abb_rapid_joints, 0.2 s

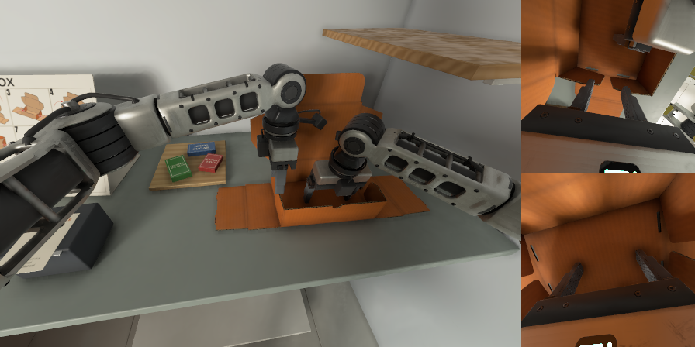R joints 68 33 -69 98 63 -91 47, 497 -126 17, 23 4 -97, 19 -98 0, 95. L joints 87 11 -81 78 85 -98 -12, 475 4 82, 0 -1 -100, -98 -20 0, 49. Torso joints 346. Base. Head 6 40. Camera 121 9 394, 77 7 -64, 10 -100 0
T_ROB_R: MoveAbsJ [67.6,33.4,-69.0,97.8,62.7,-91.4,47.2], vmax, fine, tool0;
T_ROB_R: g_MoveTo 95.3;
T_ROB_L: MoveAbsJ [86.7,10.9,-80.6,77.8,85.3,-97.7,-12.0], vmax, fine, tool0;
T_ROB_L: g_MoveTo 48.9;
Set_torso [345.7];
Set_base [0.0,0.0,0.0];
Set_head [5.6,40.0];

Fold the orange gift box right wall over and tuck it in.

T_ROB_R: MoveAbsJ [66.7,32.9,-69.8,96.7,62.7,-90.7,47.0], vmax, fine, tool0;
T_ROB_R: g_MoveTo 96.0;
T_ROB_L: MoveAbsJ [85.1,10.4,-81.7,76.7,84.6,-96.5,-12.7], vmax, fine, tool0;
T_ROB_L: g_MoveTo 50.3;
Set_torso [343.8];
